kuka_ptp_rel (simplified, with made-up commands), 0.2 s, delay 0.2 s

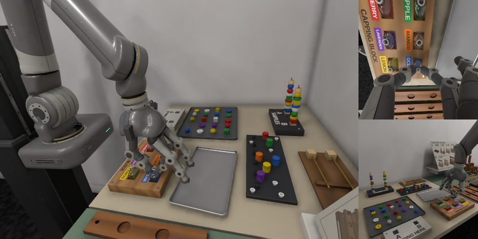R joints -1 4 -21 130 -10 50 -30, 430 -131 62, 6 -1 -100, 99 -11 6, 7, tips 0 -16 175, 30 94 176, 0 14 177, -30 95 176. Torso joints 609. Base. Camera 606 -521 391, -20 88 -43, 98 17 -11

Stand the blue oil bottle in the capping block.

PTP_REL {A1 -0.06, A2 -0.57, A3 0.01, A4 -0.28, A5 -0.62, A6 0.94, A7 0.06}
GRIP(15.1)
SET_thumb({thumb_x 0.0, thumb_y -3.0, thumb_z 0.3})
SET_middle({middle_x 0.0, middle_y 3.6, middle_z 0.7})
